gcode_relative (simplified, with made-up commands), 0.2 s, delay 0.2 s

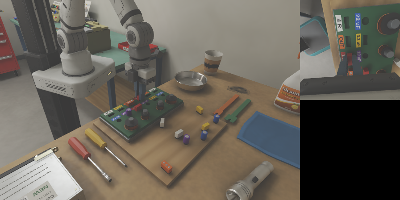R 483 -156 54, 0 0 -100, 93 -36 0, 11. Camera 743 -713 443, -30 77 -55, 92 38 2

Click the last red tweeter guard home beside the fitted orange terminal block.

G91 G1 X0.2 Y-0.1 Z-7.0 A0.0 B0.0 C0.0 S0.3
